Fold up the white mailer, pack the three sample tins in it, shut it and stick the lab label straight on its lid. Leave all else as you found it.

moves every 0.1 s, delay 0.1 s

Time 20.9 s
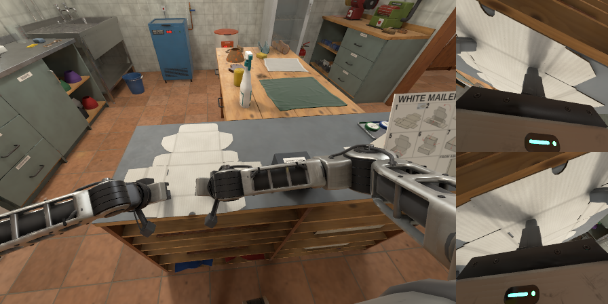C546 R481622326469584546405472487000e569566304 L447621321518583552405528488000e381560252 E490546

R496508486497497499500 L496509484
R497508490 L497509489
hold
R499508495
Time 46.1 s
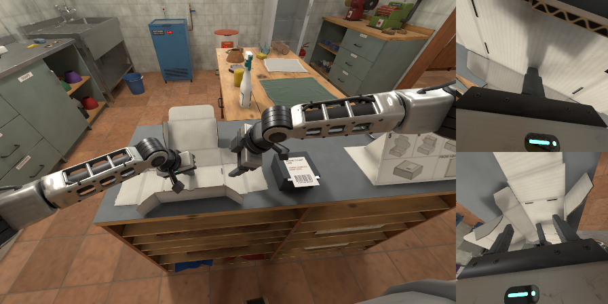C546 R502598340460587529498531405080e590532307 L464622345526589538406532489000e399564274 E490546

R505515552494497498500
R501524550491497499500
R496529536493497499500
R492531520496498499500
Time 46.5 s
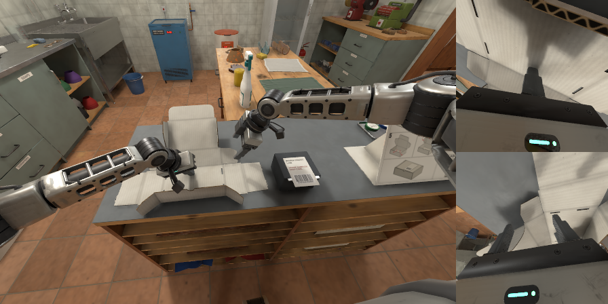C546 R504605361461590519503522402080e583533311 L464622344526589538406532489000e399563274 E490546

R484532508
R478531501
R481521496
R489509492502501500500e495498502
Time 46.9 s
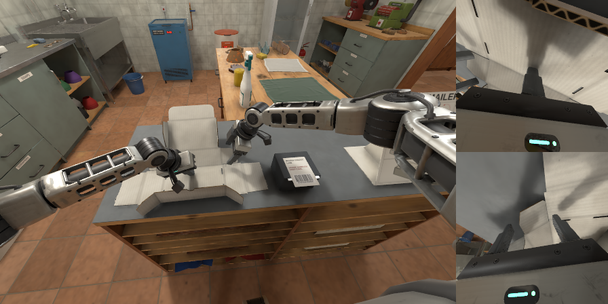C546 R497617364461591516504519402080e572542314 L464622344526589538406532489000e399563274 E490546

R495500491507503501500
R498494491512505501500
R499491489509504501500
R499491488502501502500
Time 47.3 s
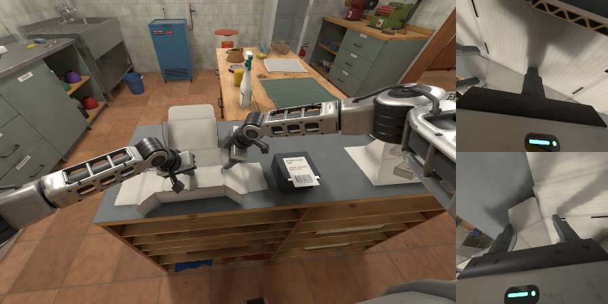C546 R495616359462587530499532405081e574539314 L464622344526589538406532489000e399564274 E490546

R500496486498500505500
R500501484498500508500
R498508483497499509500
R495516483496499508500
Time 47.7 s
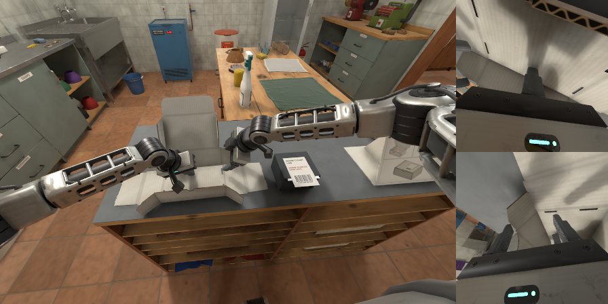C546 R495612354454583532495534406083e580538312 L464622344526589538406532489000e399564274 E490546

R494522484495499505500
R493524486495499502504
R495525490
R497523494497499499506
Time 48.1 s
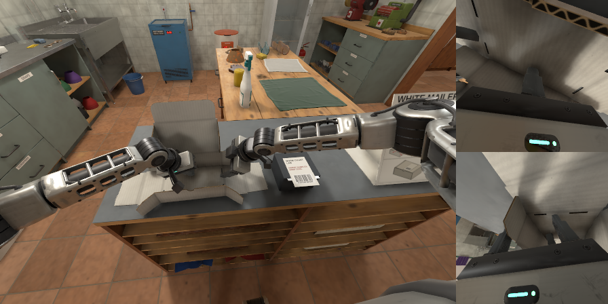C546 R493618350447579530493531405078e583543310 L464622345526589538406532489000e399564274 E490546

R499520497
R499523498 L500513500
R499523498 L503498494
L503482485499499500500e489491497
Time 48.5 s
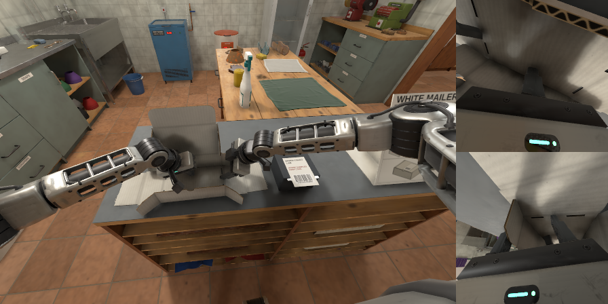C546 R493619349446579528493529405074e582544310 L464622345525589538406531489000e399564274 E490546

Re493509501 L491479478504498496500
L472485477508496492500
L457494476509496490500
L449493479510497490500
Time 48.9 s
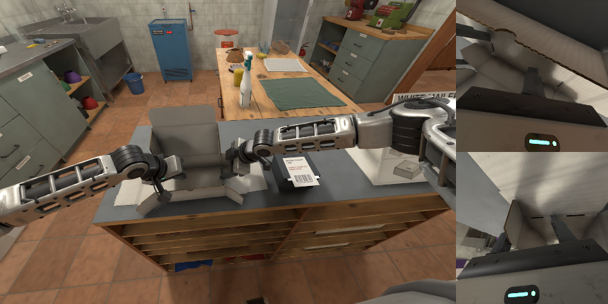C546 R493619349446580527493528404073e581542310 L457614334530584546409539488000e389561265 E490546

L448489489
L450484501500501498500
L454479514496502501500
L461478523493503502500
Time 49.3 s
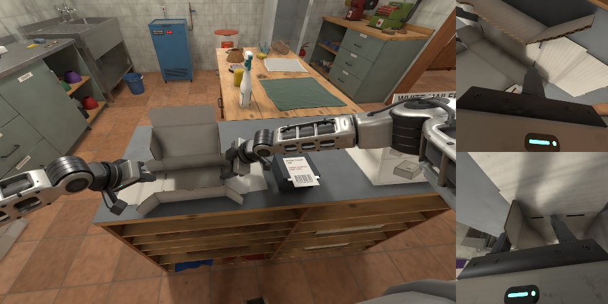C546 R493619349446580527493528404073e581542310 L435608330535579551412546490000e375552246 E490546

L478485535491503504500
L495494545491503505500e520498547
L505499548492503506500
L507505544493503506500
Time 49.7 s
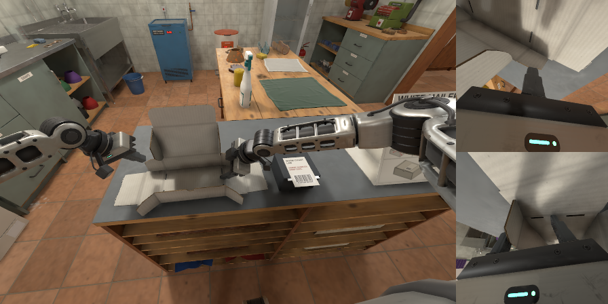C546 R493619349446580527493528404073e581542310 L428602349531587538408538489000e381548263 E490546

L505523527496502504500
L502539511
L500531502
L500513501
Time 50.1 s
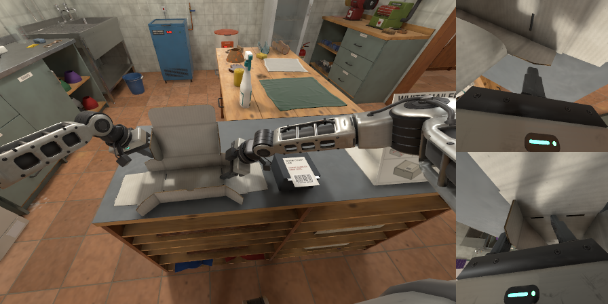C546 R493619349446580527493528404073e581542310 L429612356529589534407534489000e389552270 E490546

hold
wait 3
L499502502
L498503503
hold
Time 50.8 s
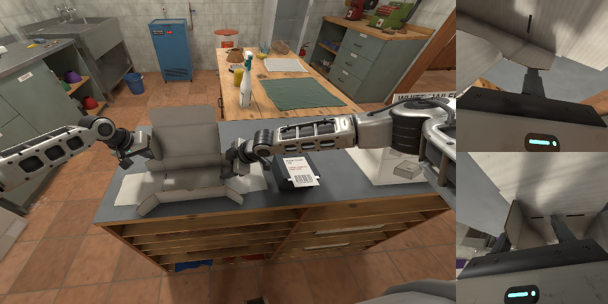C546 R493619349446580527493528404073e581542310 L429613356529589535407534489000e389553270 E490546

hold
hold
L496502489502498500500
L493502478505497501500
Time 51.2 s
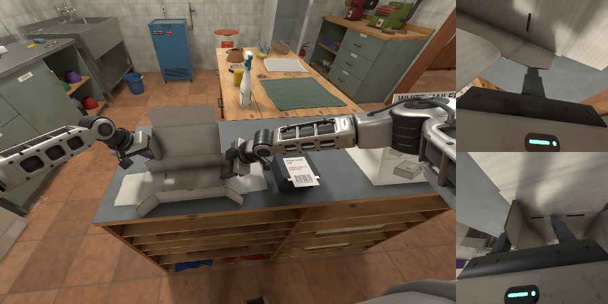C546 R493619349446580527493528404073e581542310 L429613356529589535407534489000e389553270 E490546

L495503474509496501500
L503503476513495501500
L511503477515494502500
R500522498 L516502480516494502500
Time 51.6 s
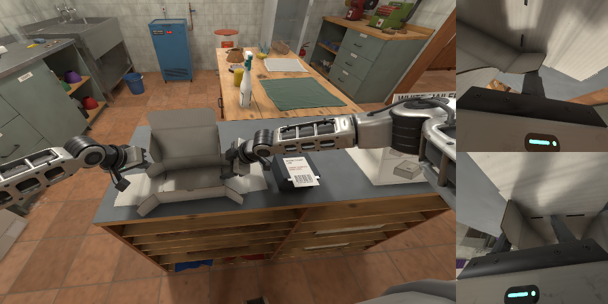C546 R493619349446580527494528404073e581542310 L429614344523582552407534488000e380553257 E490546

L521502487517494502500
L526502493516494501500
L529502500514495501500
L529501507511496501500e517524506
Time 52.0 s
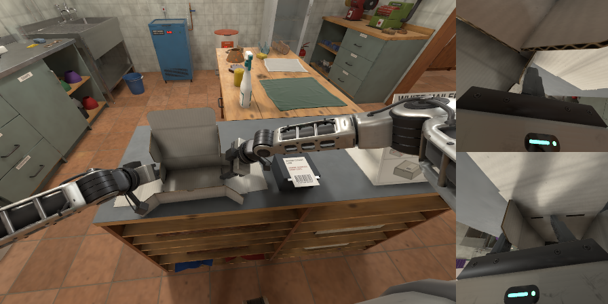C546 R493619349446580527494528404073e582542310 L439614338516568572407534488000e380561249 E490546

L526501515507498501500
L521501520504499501500
L512501515
hold
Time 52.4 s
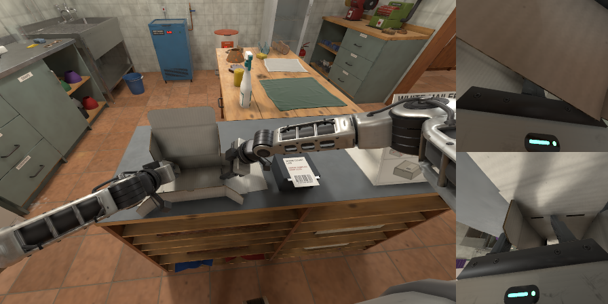C546 R493619349446580527494528404073e581542310 L449614344512560579407534489000e388570253 E490546

hold
L497501500
L490502492498500499500
L481502484497501499500
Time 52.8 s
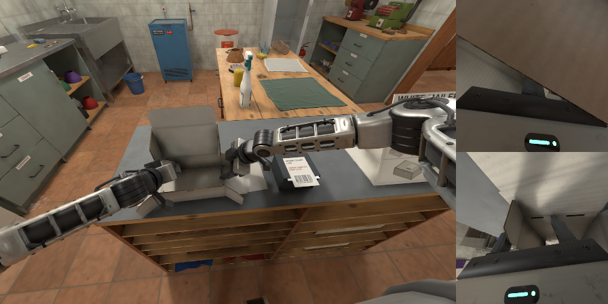C546 R492619349446580527494528404073e581542310 L449614344512560579407534489000e389570254 E490546

L473501487495502499500
L470500494492503499500
L473495495488504499500
L479489489483506499500
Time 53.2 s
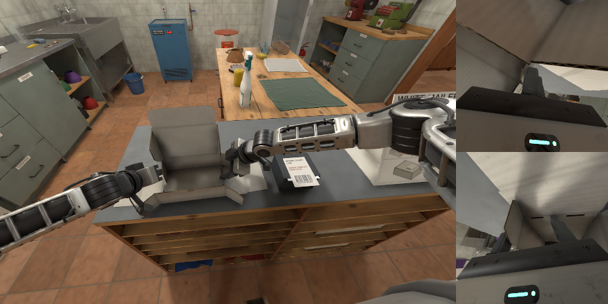C546 R493619349446580527494528404073e581542310 L437613338516568572407534488000e381563248 E490546

L488481476479507499500
L496478463476508499500
L504483454475509499500
L511490451476508498500e495484498
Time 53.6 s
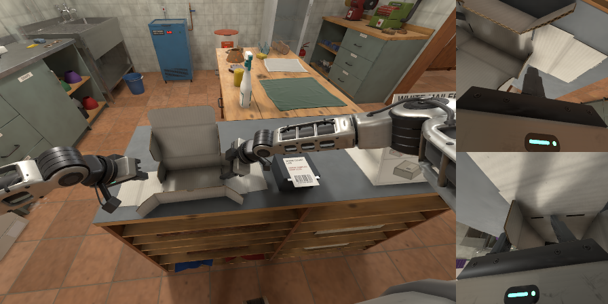C546 R492619349446580527494528404073e581542310 L433604326523586546406532488000e374549247 E490546

L517498452480506498500e497491499
L520505456485505499500
L515517468491503499500
L509527483496501499500
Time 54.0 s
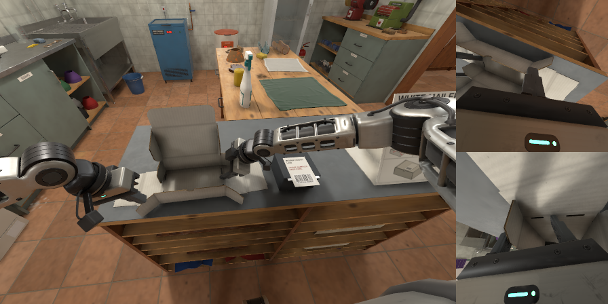C546 R492619349446580527494528404073e581542310 L441605304528594520406531488000e373545245 E490546

L501534494498500500500
L494535501
L485526507
L478514511
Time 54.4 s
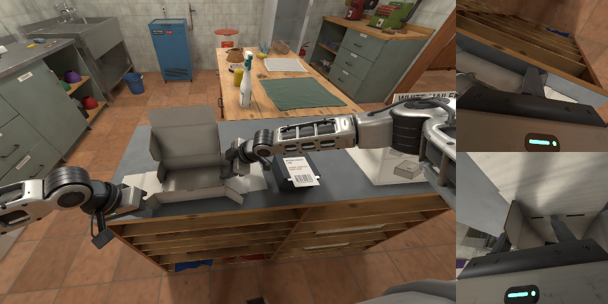C546 R493619349446580527494528404073e582542310 L440617302528594518406531488000e373549245 E490546

L477504518
L480500524
L487497529
L495496531
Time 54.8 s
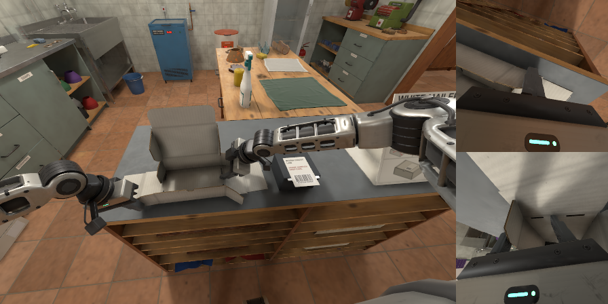C546 R493619349446580527494528404073e581542310 L431618311528594518406531488000e373549245 E490546

L502494531e509501523
L508493529
L516494524
L523495519500500500500
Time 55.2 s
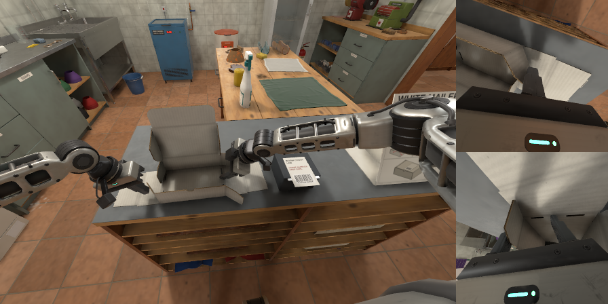C546 R493619349446580527493528404073e582542310 L433615323528594518406531488000e377550254 E490546

L528496512
L530497505
L529499496
L526501490
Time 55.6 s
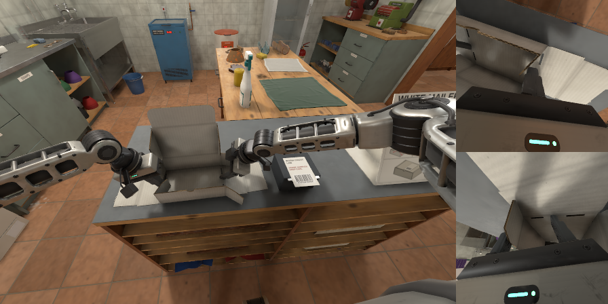C546 R492619349446580527493528404073e582542310 L447613326528594518405530488000e384552263 E490546

L516502492
hold
hold
L497502502
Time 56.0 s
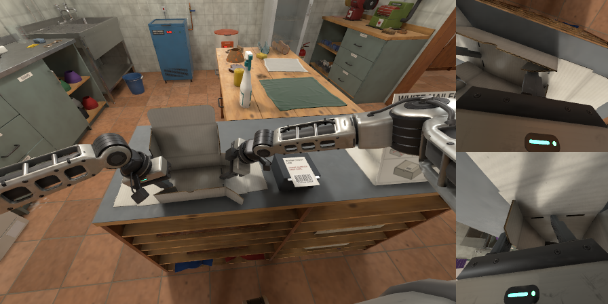C546 R492619349446580527493528404073e582542310 L451613323528594518406531488000e384553264 E490546

L488502507
L477502512
L472501507
L472501499500500502500e490491489
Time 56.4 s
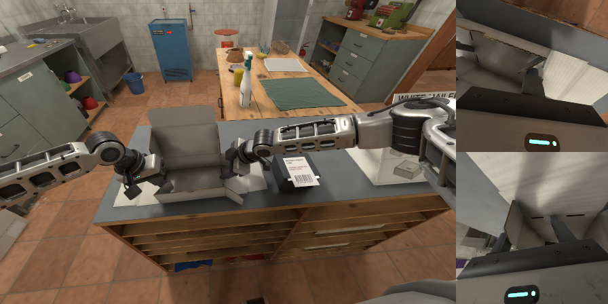C546 R492619349446580527493528404073e581542310 L445614326528594518406531488000e383553263 E490546

L468501498500500505500
L463500502500500506500
L457500507500500508500
L453500511501499511500
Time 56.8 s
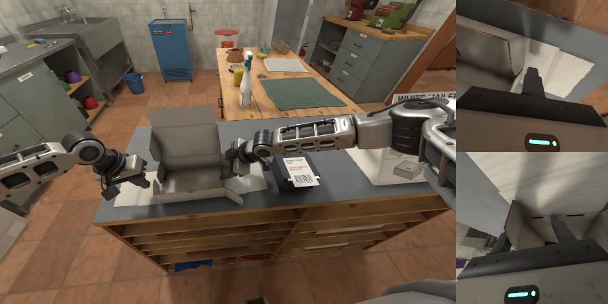C546 R492619349446580527493528404073e581542310 L430613326521596518404524488000e379549258 E490546

L450503507500499512500
L450508501499500513500
L453512497498500513500
L461513497498500511500
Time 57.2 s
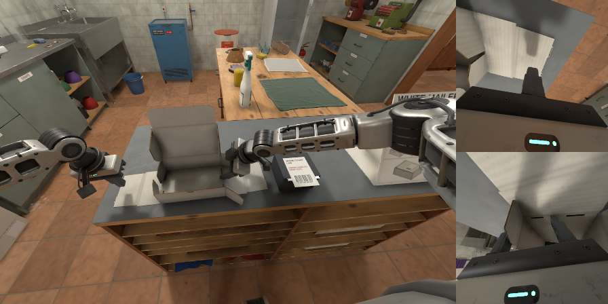C546 R493619349446580527493528404073e581542310 L408615327503598518401505488000e376546254 E490546

L477509498499500506500
L492504500e499496500
hold
hold
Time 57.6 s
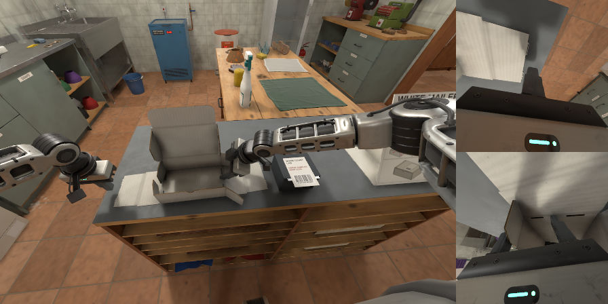C546 R492619349446580527493528404073e581543310 L400618326495598517401498488000e375546253 E490546

L499512500
L499521498500499500500
L499519499
L501511501
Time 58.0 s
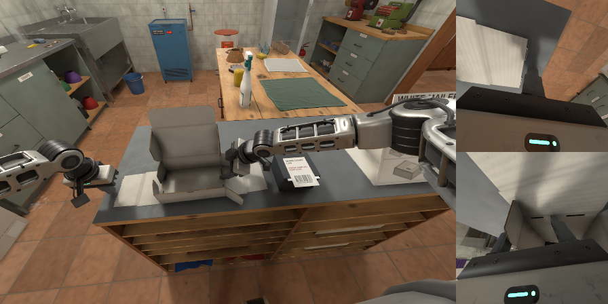C546 R493619349446580527493528404073e581543310 L400623325495598517401498487000e376547253 E490546

L504506502
L508506502
L512506502
L514505503
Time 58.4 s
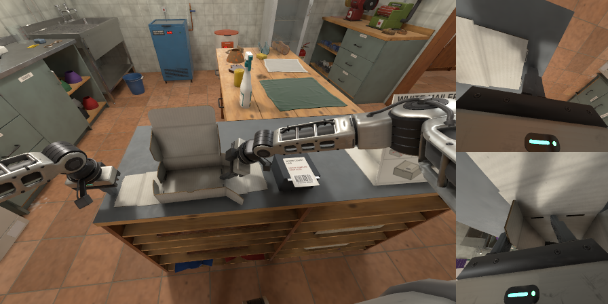C546 R493619349446580527493528404073e582543310 L401623326494598517401496486000e376548253 E490546

L512500503499501497500
L508494502500500495500
L507488502502500491500
L508486502503501488500
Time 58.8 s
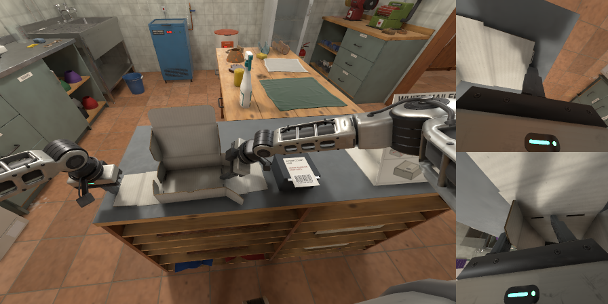C546 R493619349446580527493528404073e582542310 L403621325497598517401500486000e377548254 E490546

L510487503504501483500
L511489503505500479510
L512492503506500478500
L515494503507500478528
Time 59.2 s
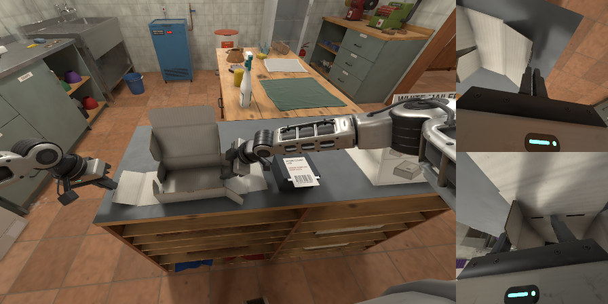C546 R493619349446580527493528404073e582543310 L404616326521595524404525486008e374546247 E490546

L521496504508498480500
L523494505509496483513
L524491504508497487500
L525490504506497492500
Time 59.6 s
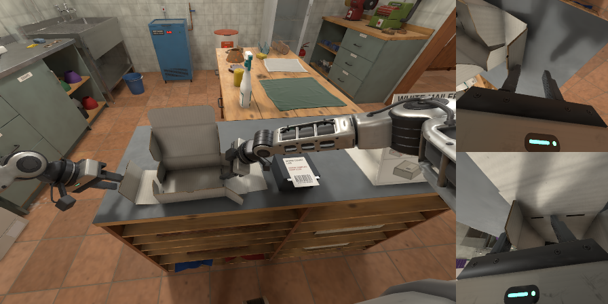C546 R492619349446580527493528404073e581543310 L413612327544582537415551488045e372547241 E490546

L526489505503498495500
L525487505501500497500
L525488505e501497509
L526491505
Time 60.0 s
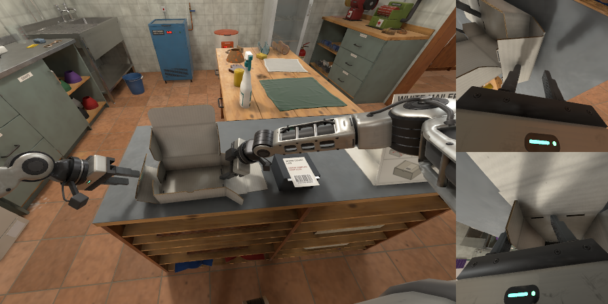C546 R493619349446580527493528404073e581542310 L425606329549577541419557489045e372546242 E490546

L527495505
L527499505
L527502505
L529505505
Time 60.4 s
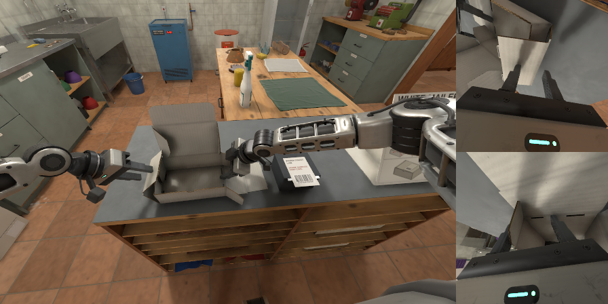C546 R493619349446580527493528404073e582542310 L435603330549577542419557489045e373547245 E490546

L522507504499500503500
L516509504499500507500
L509511504499499517500
L503513504499499526500
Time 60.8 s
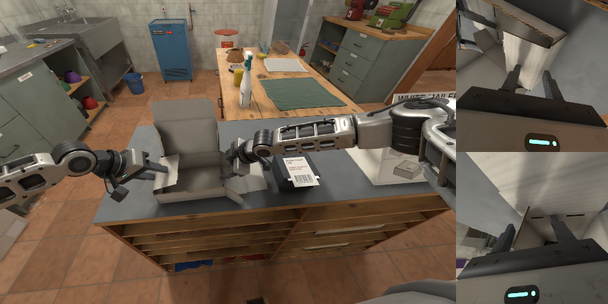C546 R492619349446580527493528404073e581542310 L444606331542581541414550489046e376550252 E490546

L500514505500499529500
L499516507500498528497e522503533
L497521508500499523500
L496527508500500517497
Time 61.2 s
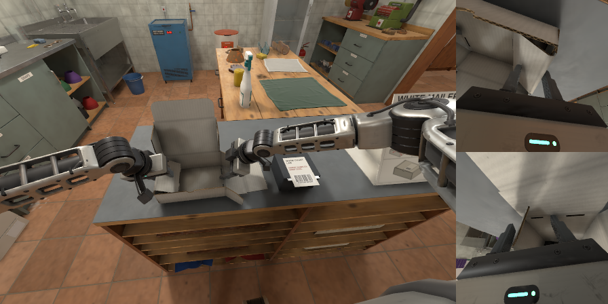C546 R492619349446580527493528404073e581543310 L445611333505591542402512487043e384551265 E490546

L495528506499500510500
L495524504497500505497
L493515501
L492509500499500500497
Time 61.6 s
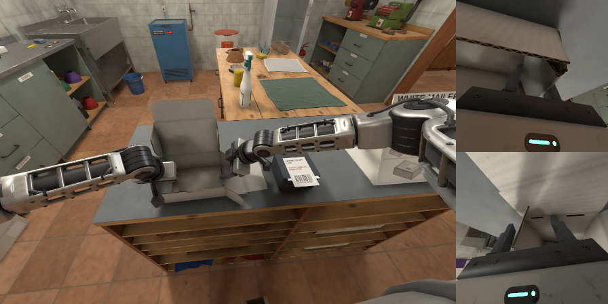C546 R492619349446579527493528404073e581543310 L444619335493591541401499487039e390555271 E490546

L490506500
L488504500499499500497
L488504500
L488503501
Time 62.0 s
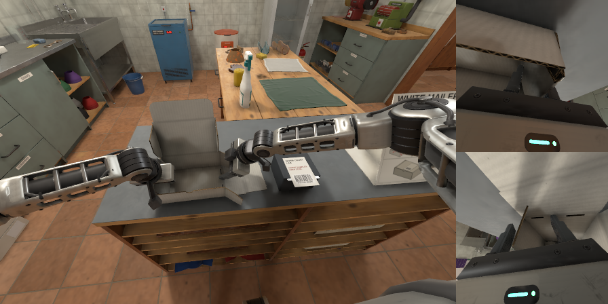C546 R492619349445579527493528404073e581543310 L442620334495591541401500487035e389555269 E490546

L488500501504500509500
L487498502508501516500
L488497502509500518500
L488496502509500517500
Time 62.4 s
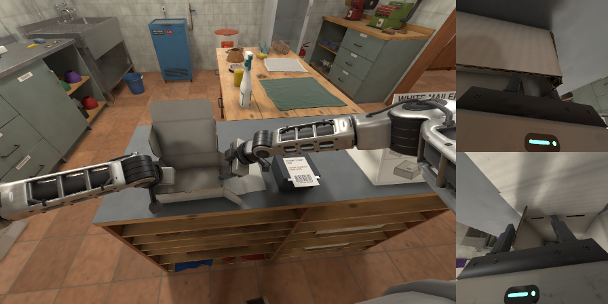C546 R491619348445579527493528404074e581543310 L440620334484586548401488489036e390556269 E490546

L488498502506500512500e503499504
L490500502
L489503502
L489506502
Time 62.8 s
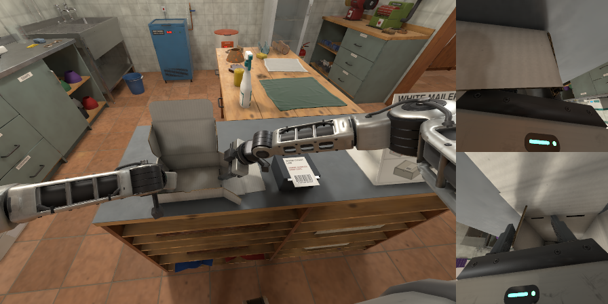C546 R491619348445579527493528404074e581543310 L439619334476580555403478489038e391556271 E490546

L489510502
L489513502500497503507
L489517502
L489519502
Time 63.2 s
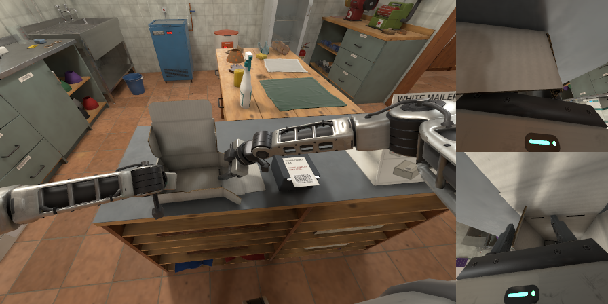C546 R491619349445579528492528404073e581544311 L439620335475580554403478488037e392557272 E490546

L490520502
L490519502500499502500
L490519502500499502507
hold
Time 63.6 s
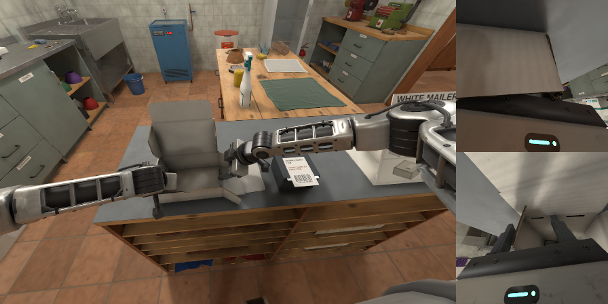C546 R491619349444578528492528404073e581544311 L438620335474580554403477488037e392557272 E490546

hold
hold
L491518502
hold
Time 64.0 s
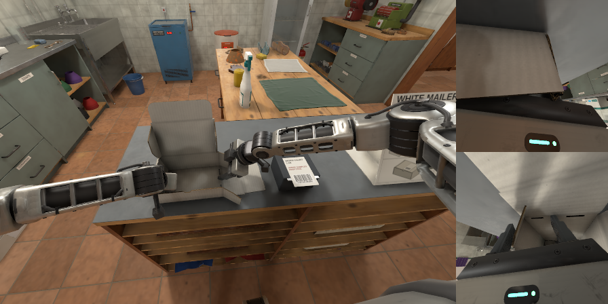C546 R491619349444578528492528404073e581544311 L438620335474580554404477488037e392557272 E490546

hold
hold
hold
hold
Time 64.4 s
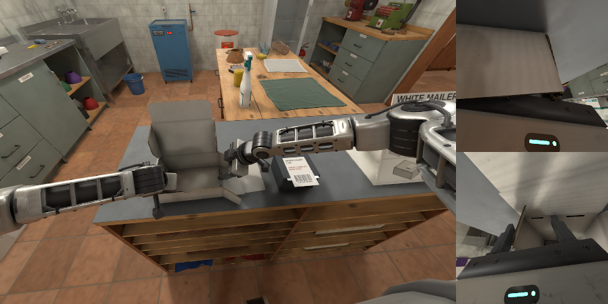C546 R491619349444578528492528404073e581544311 L438620335474580554404476488037e392557272 E490546

hold
hold
hold
hold
